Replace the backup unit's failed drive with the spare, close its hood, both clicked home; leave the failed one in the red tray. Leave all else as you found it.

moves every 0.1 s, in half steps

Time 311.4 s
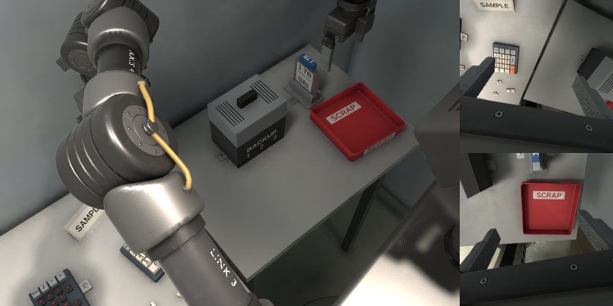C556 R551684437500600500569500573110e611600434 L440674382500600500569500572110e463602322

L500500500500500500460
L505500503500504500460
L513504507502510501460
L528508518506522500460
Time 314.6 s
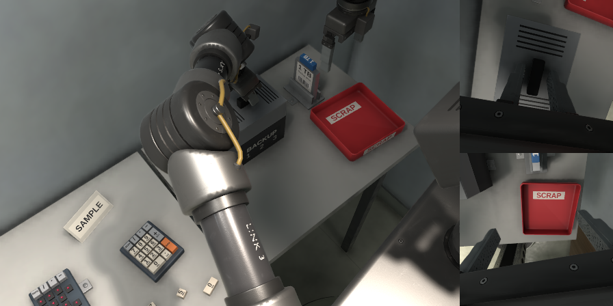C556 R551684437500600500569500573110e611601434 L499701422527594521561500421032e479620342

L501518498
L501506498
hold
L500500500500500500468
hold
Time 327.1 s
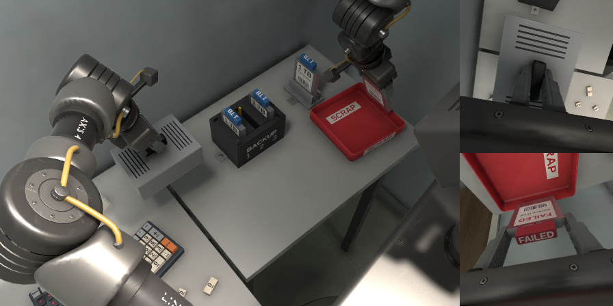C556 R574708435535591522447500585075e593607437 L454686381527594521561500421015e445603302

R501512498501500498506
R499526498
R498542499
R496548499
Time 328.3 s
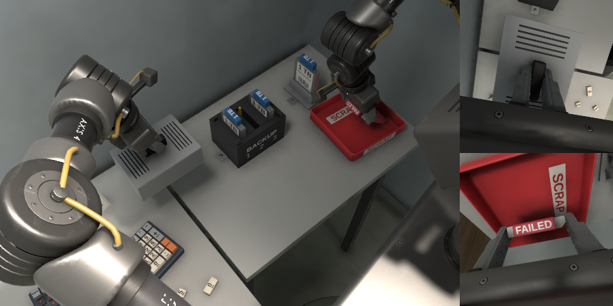C556 R565724429525595516447500585076e588620442 L454686381527594521561500421015e445603302

R480540489488500522500e550548524
R482542491488500522500e554556523
R486544492486500521500e560560522
R489542495489500520500e563562521
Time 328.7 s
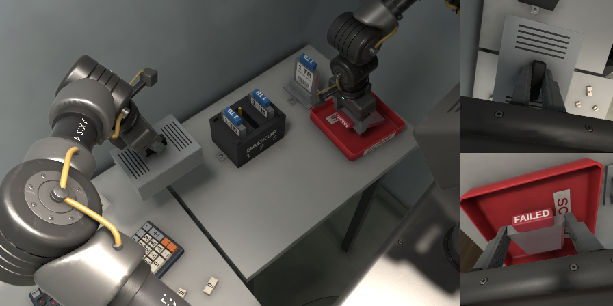C556 R561732427512599508447500585076e596629446 L454686381527594521561500421015e445603302

R493538496489500518500e560558516
R497534497490500516500e552550508
R499528498493500513500e546540506
R500520500493500511500e539536502
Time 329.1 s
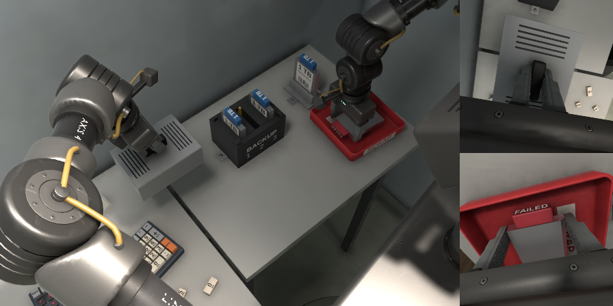C556 R559738426503600502447500585076e605639448 L454686381527594521561500421015e445603302

Re527522501
R502506501
hold
hold
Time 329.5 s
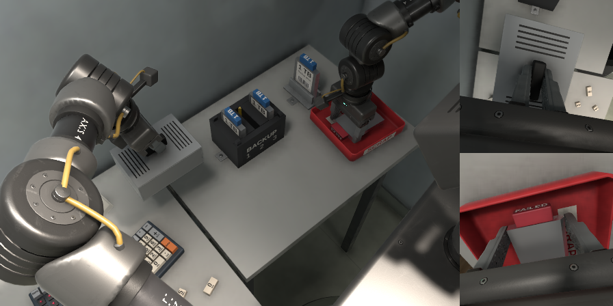C556 R559739426500600500447500585076e608641448 L454686381527594521561500421015e445603302

R500500500500500500500
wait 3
R500498500
hold
hold
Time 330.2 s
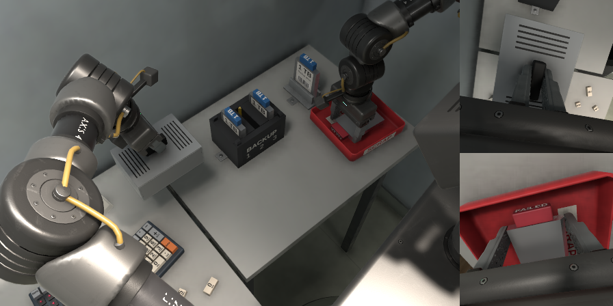C556 R560739426500600500447500585076e608641448 L454686381527594521561500421015e445603302

hold
R500500500500500500510
hold
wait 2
R501498498500500500514
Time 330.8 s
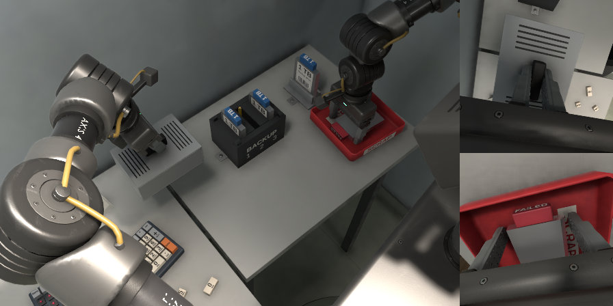C556 R559739426500600500447500585086e608641448 L454686381527594521561500421015e445603302

R501490498
R500476500499500502500
R499452504
R496430507
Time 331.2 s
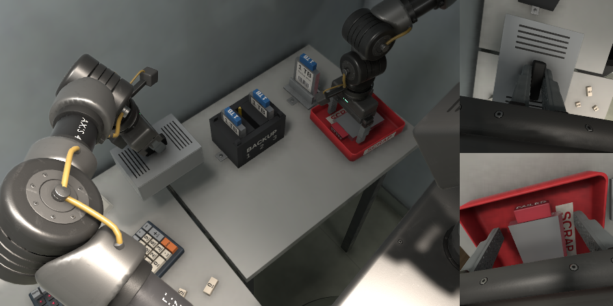C556 R559734426499600500447500585100e610639448 L454686381527594521561500421015e445603302

R490412514
R484402523
R480400530e505432483
R476404537501498498470e495420478
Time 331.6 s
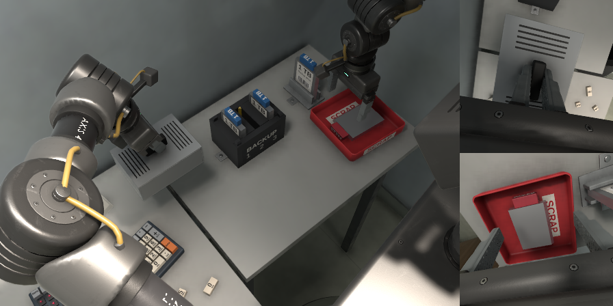C556 R557716430499600500447500585100e613627445 L454686381527594521561500421015e445603302

R466422549e482434481
R454442564500496500500e470458488
R446468579500496500500
R443488584500494500500
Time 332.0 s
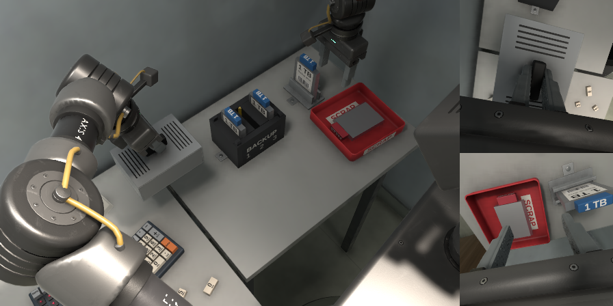C556 R548703442499600500445500583070e607618442 L454686381527594521561500421015e445603302

R445500581
R453502568502496501500
R466500549502496501500
R480500530
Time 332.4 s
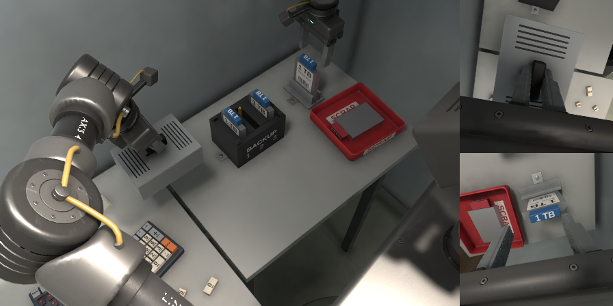C556 R538703456500600499442500582070e596618442 L454686381527594521561500421015e445603302

R492500514
hold
hold
hold
R500502500
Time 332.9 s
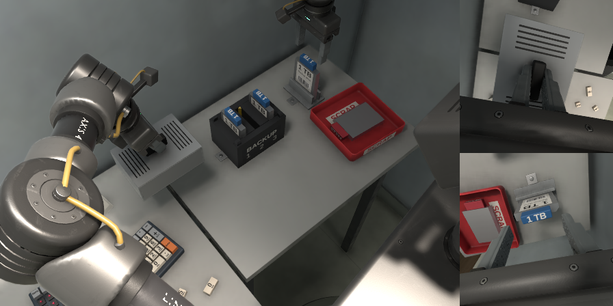C556 R537703458500600500442500581070e595619442 L454686381527594521561500421015e445603302

R500510500500498500500
R500518500500496500495
R498534499500494500500e493512504
R498544499500494500500
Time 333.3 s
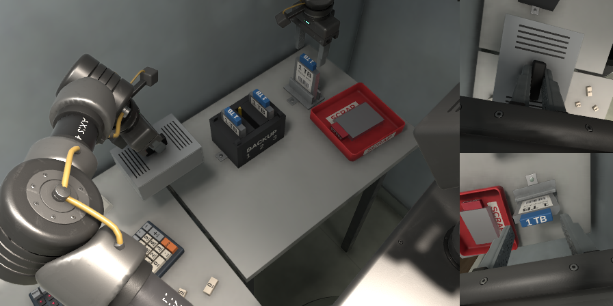C556 R537707458500600500440500580065e594620443 L454686381527594521561500421015e445603302

R498540499
R500528500
R500514500
hold
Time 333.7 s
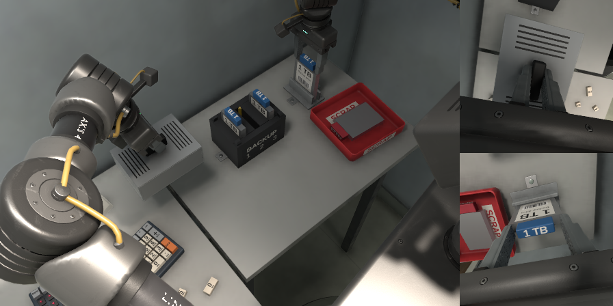C556 R537713458500600500439500579065e593623444 L454686381527594521561500421015e445603302

hold
R500498500500500500460
R500498500500500500460
R500500500500500500460
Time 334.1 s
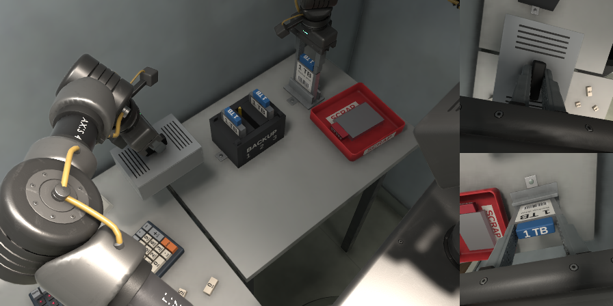C556 R537713458500600500439500579048e593623444 L454686381527594521561500421015e445603302

R500500500500500500460
R500500500500500500490
R500500500500500500490
R500500500500500500490
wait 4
R500486500
R500470500
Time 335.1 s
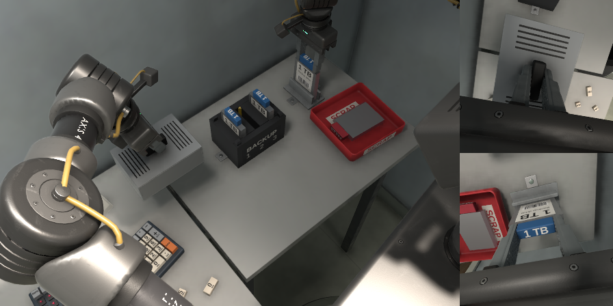C556 R537712458500600500439500579047e593623444 L454686381527594521561500421015e445603302

R499446498
R497428495
R484414483
R468408471e477434469
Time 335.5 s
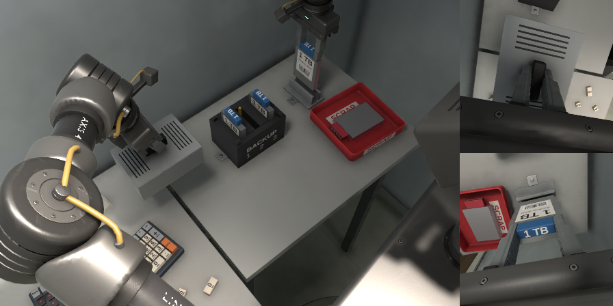C556 R536700457499600500439500579047e594616441 L454686381527594521561500421015e445603302

R454408457e463424459
R445410448e458430456
R439414442e451432450
R435424439e447440449
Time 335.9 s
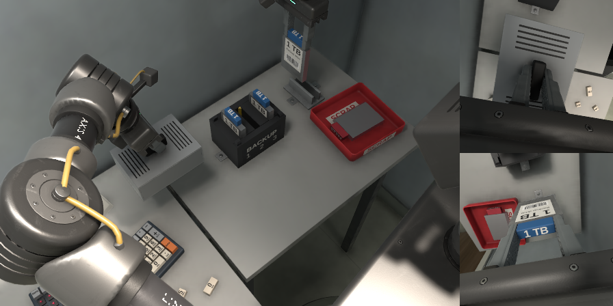C556 R526682447500600500439500579047e586602433 L454686381527594521561500421015e445603302

R427446433499500502500e440458455
R419470425e434478462
R415488422e427492464
R415500422e422500465
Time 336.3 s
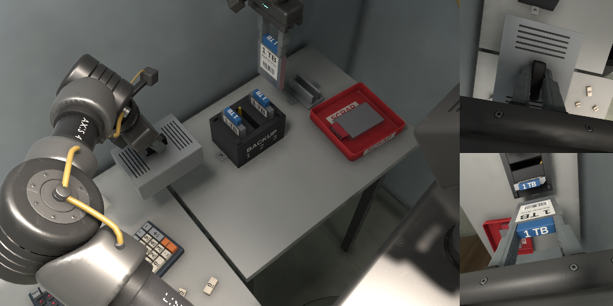C556 R510675433499600500439500579047e573596424 L454686381527594521561500421015e445603302

R429516433e432510474
R447536449
R472552474
R490562491
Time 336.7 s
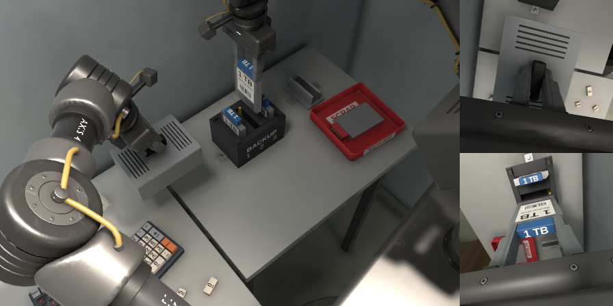C556 R499681422499600500439500579047e562600421 L454686381527594521561500421015e445603302

R500554500
R502538501
R501518498
R501506498
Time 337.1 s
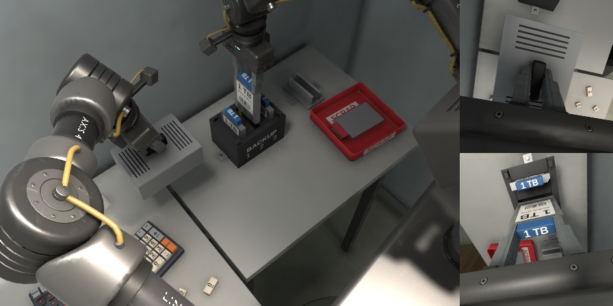C556 R499689422499600499439500579047e561605424 L454686381527594521561500421015e445603302

hold
hold
hold
hold
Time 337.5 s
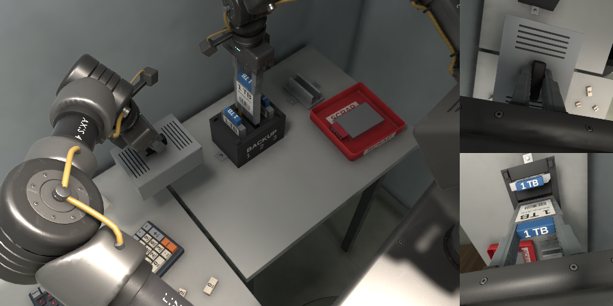C556 R499690422499600499439500579047e561605424 L454686381527594521561500421015e445603302

R501506498
R501516496
R501526498
R502530501
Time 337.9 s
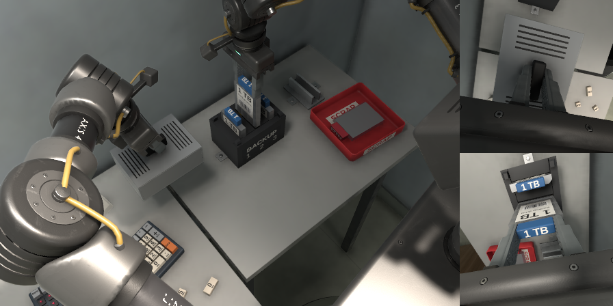C556 R499693422499600499439500579047e560607425 L454686381527594521561500421015e445603302

R502532501
R500534500
R500534500e491516504
R500536500e491516504
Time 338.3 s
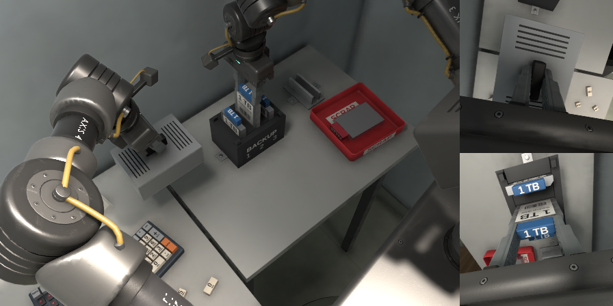C556 R499700422499600499439500579047e559611427 L454686381527594521561500421015e445603302

R500542500
R500548500
R500544500
R499536502
